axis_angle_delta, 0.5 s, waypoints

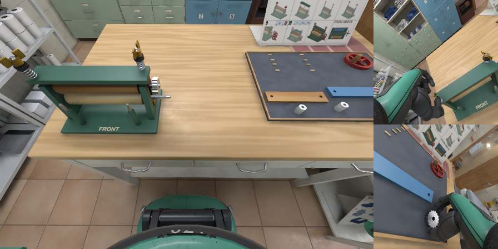R 464 -727 25, -3 -20 -98, 97 -26 2, 39, tips 15 16 125, 24 71 126, 6 68 126, -10 40 66, -22 39 60. L 420 308 279, 1 0 -100, -100 0 -1, 18, tips 17 -24 107, 17 -70 107, 6 -43 74, -10 -40 66, -21 -39 60. Base. Head 0 46. Camera 178 0 382, 51 0 -86, 0 -100 0

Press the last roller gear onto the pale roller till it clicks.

right position: -0.1 0.0 1.7; rotation: 0.12 0.98 0.15 0.1; gripper: 1.9; thumb: 0.2 2.9 -0.7; index: -0.2 -1.6 -0.4; middle: -0.1 -1.2 -0.6; ring: 0.0 0.0 -0.5; little: 0.1 0.1 -0.3
left position: 0.0 0.0 0.0; thumb: -0.1 0.1 0.0; index: 0.0 0.0 0.0; middle: 0.0 0.0 0.0; ring: 0.0 0.0 -0.1; little: 0.0 0.0 0.0
base: 0.0 0.0 0.0
